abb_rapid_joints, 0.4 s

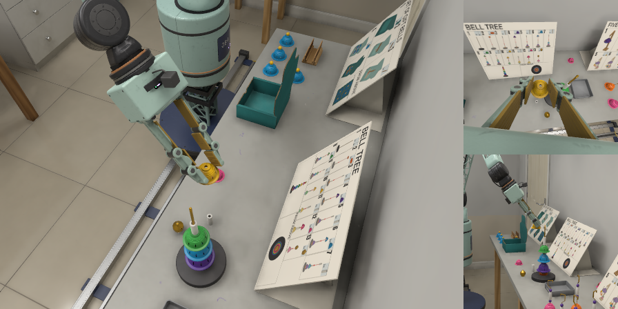R joints 74 35 98 55 42 78, 447 -796 299, 60 -12 -79, -22 -98 -2, 42. Torso joints 94. Base. Camera 679 -1186 935, -24 55 -80, 92 39 -1
MoveAbsJ [74.3,34.7,97.7,54.5,42.5,78.5], vmax, fine, tool0;
g_MoveTo 42.1;
Set_torso [93.7];
Set_base [0.0,0.0,0.0];

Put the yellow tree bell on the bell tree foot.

MoveAbsJ [73.1,32.1,97.1,51.5,30.4,99.2], vmax, fine, tool0;
g_MoveTo 27.7;
